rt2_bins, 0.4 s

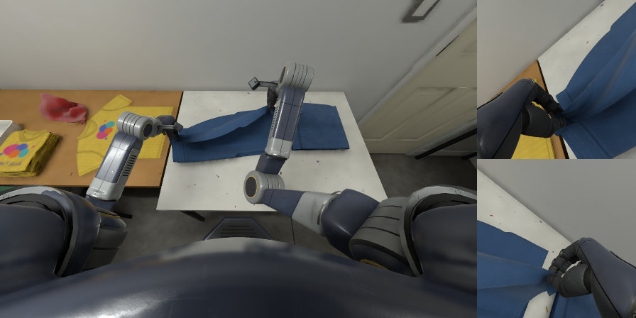R 576 -130 1002, 0 0 -100, 100 0 0, 0, tips 18 41 123, 22 55 124, 7 51 127, -13 48 121, -28 49 109. L 495 272 912, 0 0 -100, -100 1 0, 2, tips 16 -37 125, 20 -53 126, 5 -53 126, -13 -48 122, -28 -49 110. Base. Head 0 63. Camera 96 2 1475, 45 0 -89, 0 -100 0

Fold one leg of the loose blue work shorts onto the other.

0 112 128 128 128 128 128 255 128 128 128 128 128 128 128 128 128 128 128 128 128 128 128 112 129 128 128 128 128 255 128 128 128 128 128 128 128 128 128 128 128 128 128 128 128 145 127 128 128 128
